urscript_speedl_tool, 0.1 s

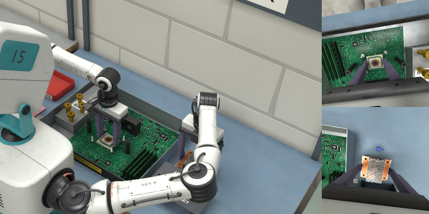R 205 1232 1130, -1 100 0, 83 1 -56, 113. L -96 1247 1232, 0 100 0, -83 0 56, 58. Base. Camera 1265, 5 66 75, 100 -7 0

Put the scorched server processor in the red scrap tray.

speedl(in_tool([0.000, 0.000, 0.000, 0.00, 0.00, 0.00]), a=5) # right
rq_move(50) # right
speedl(in_tool([0.000, 0.000, 0.000, 0.00, 0.00, 0.00]), a=5) # left
rq_move(219) # left
set_base([0.000, 0.000, 0.00])
